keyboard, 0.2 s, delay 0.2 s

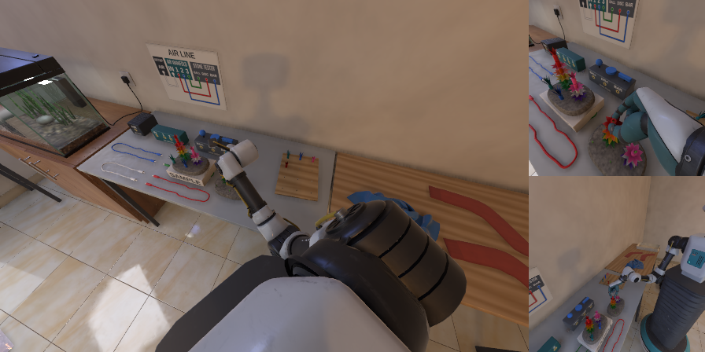R -170 553 514, -50 86 1, 1 0 100, 1, tips 16 35 124, 16 58 125, 6 44 68, -10 41 60, -21 41 55. Base. Head -40 51. Camera 705, 0 78 63, 100 0 0

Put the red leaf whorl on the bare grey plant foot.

> a1 f4 x1
